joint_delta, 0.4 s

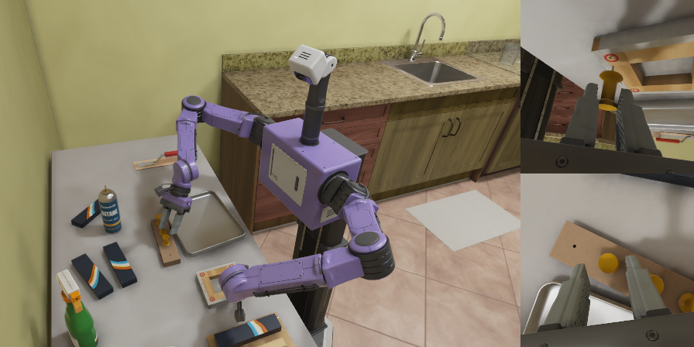R joints 104 52 69 120 -92 -65 -114, 516 -125 86, 44 23 -87, 46 -89 0, 39. L joints 117 55 44 104 122 85 47, 402 187 77, -44 -52 -73, 76 -65 0, 22. Torso joints 821. Base. Camera 832 817 987, -49 -67 -56, -84 54 8

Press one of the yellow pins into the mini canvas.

R500500500500500500499500 L492480498487504516507478 B500500500
